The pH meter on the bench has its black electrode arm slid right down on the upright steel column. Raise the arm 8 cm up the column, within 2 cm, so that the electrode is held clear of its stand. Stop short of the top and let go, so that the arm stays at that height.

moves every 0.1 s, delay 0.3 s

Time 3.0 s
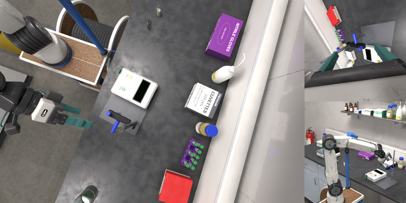C583 R448608248559575470433566535110

R502502500500500500484
R509512496
R518523491500500501468
R524531487
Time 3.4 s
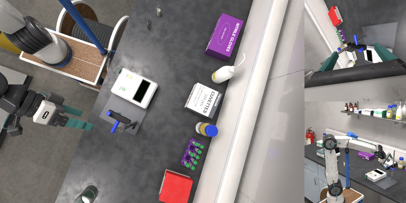C583 R448609247560574469434567534110

R527534486500500500483
R526532487
R522527489500500500484
R518522491
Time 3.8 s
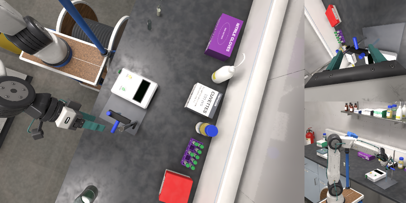C583 R458622242559575469434566535061

R515519493
R511514495
R508509496
R504504498
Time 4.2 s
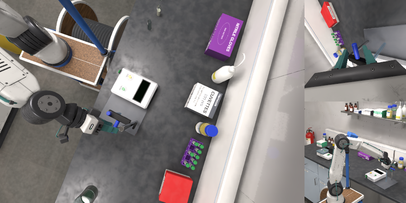C583 R466631238559575469434566535045

hold
hold
R500500500500500500460
R500500500500500500460
